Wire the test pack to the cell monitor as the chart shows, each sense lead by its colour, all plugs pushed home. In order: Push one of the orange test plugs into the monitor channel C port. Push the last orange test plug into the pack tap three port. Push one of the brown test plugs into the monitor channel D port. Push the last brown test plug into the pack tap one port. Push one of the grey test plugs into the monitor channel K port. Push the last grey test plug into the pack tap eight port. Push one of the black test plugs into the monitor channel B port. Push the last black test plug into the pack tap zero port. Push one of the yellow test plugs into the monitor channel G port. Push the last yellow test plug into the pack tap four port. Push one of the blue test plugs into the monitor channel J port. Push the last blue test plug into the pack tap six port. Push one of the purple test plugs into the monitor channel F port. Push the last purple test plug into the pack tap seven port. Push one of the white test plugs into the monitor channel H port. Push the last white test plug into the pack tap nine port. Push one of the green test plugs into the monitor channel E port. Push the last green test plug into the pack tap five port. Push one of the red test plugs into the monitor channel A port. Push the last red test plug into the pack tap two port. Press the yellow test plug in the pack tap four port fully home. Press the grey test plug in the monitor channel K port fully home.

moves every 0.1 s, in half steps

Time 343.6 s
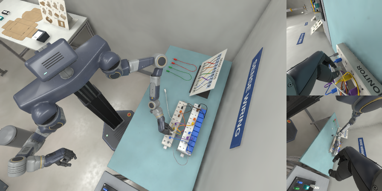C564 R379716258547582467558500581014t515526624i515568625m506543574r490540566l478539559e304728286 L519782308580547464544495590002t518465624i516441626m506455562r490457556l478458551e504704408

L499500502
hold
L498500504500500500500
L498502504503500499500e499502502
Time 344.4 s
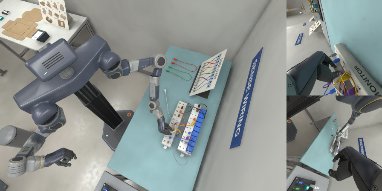C564 R379716258547582467558500581014t515526624i515568625m506543574r490540566l478539559e304728286 L519784309580548464544493590002t517465624i516442626m506455562r490457556l478458551e502706409

L498508504e489520511
L500506504
Lt500488496i502514495
Lt501485495i503516494
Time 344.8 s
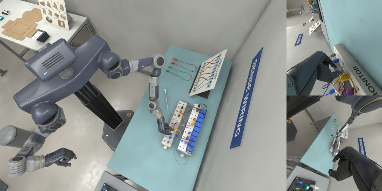C564 R378716258547582467558500581014t515526624i515568625m506543574r490540566l478539559e304728285 L519785309581547465544493590001t517464624i516442626m506455562r490457556l478458551e501709411

Lt501483494i503518493
L501504503t502478492i505523490m500500501
L504512506t503467484i507534481r500500501e490514509
L506522511t504464481i508537478e480528518
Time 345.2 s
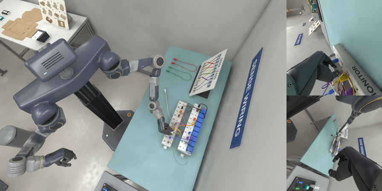C564 R378716258547582467558500581014t515526624i515568625m506543574r490540566l478539559e304728286 L519785309581547464544493590000t517463624i516442626m506455563r490457556l478458551e500710411

L507530514e472540521
L507538516r500499499
L510532513
hold
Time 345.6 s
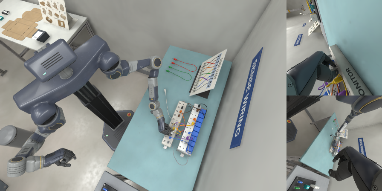C564 R378716258547582467558500581014t515526624i515568625m506543574r490540566l478539559e304728286 L519790310580547464544493589000t516459623i515438626m506455563r490457556l478458551e495717414

L508508512t504469484m500500499
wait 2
L507508509t503471485
hold
L508508507
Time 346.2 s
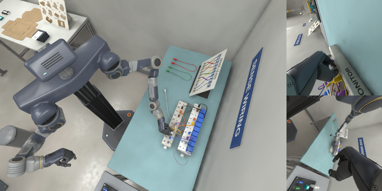C564 R378716258547582467558500581014t515526624i515568625m506543574r490540566l478539559e304728285 L519790310580547464544494590000t516458623i515437626m506455562r490457556l478458551e495717415

L507510505
L507510503
hold
hold
L508512506
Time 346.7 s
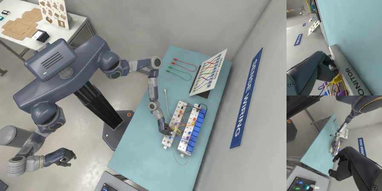C564 R378716258547582467558500581014t515526624i515568625m506543574r490540566l478539559e304728285 L519790310581547464544494590000t516459623i515438626m506455562r490457556l478458551e495717414

hold
hold
L505506504502500501500
L501500503500500500500t502478489i506533485
L501500503t501492497i502512497
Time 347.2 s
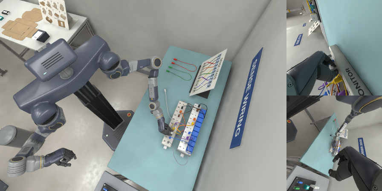C564 R378716258547582467558500581014t515526624i515568625m506543574r490540566l478539559e304728285 L519790310581547464544494590000t516459623i515438626m506455562r490457556l478458551e495717415

Lt500501500i500499500
L500500504t500501500i500498500
Lt500503500i500497500
Lt500504500i500497499
